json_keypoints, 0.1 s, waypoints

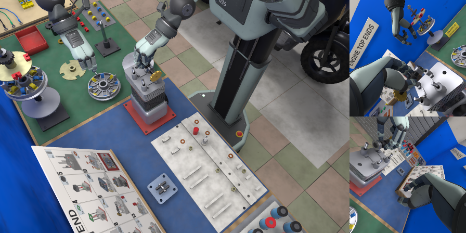R 615 -79 295, -1 0 -100, 0 100 0, 11, tips 13 23 105, 13 56 106, 5 37 63, -8 33 56. L 476 -2 289, 17 0 -99, -99 0 -17, 10, tips 14 -27 104, 21 -50 105, 5 -49 105, -9 -36 47. Base. Camera 723 452 880, -31 -37 -88, -80 59 4
{"right": {"points": [615.4, -78.2, 414.7, 614.8, -93.9, 294.7, 614.7, -63.3, 294.6], "thumb": [12.8, 23.0, 104.5], "index": [12.6, 55.7, 105.8], "middle": [5.3, 36.6, 62.7], "ring": [-8.4, 33.4, 55.9]}, "left": {"points": [455.4, -1.5, 407.3, 461.1, -1.6, 286.5, 491.0, -1.6, 291.7], "thumb": [13.7, -26.5, 104.0], "index": [20.6, -49.7, 105.0], "middle": [5.2, -49.3, 105.2], "ring": [-9.0, -36.4, 47.1]}, "base": [0.0, 0.0, 0.000]}

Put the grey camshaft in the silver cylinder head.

{"right": {"points": [615.0, -79.1, 414.8, 614.4, -94.5, 294.8, 614.6, -64.1, 294.7], "thumb": [12.9, 22.7, 104.9], "index": [12.4, 55.8, 105.8], "middle": [5.3, 36.4, 61.8], "ring": [-8.4, 33.4, 55.3]}, "left": {"points": [457.2, 0.0, 381.7, 467.8, -0.5, 261.8, 487.5, -0.4, 265.2], "thumb": [16.5, -47.7, 95.9], "index": [18.2, -39.7, 101.1], "middle": [4.8, -39.6, 100.2], "ring": [-9.1, -36.4, 47.1]}, "base": [0.0, -0.2, 0.000]}
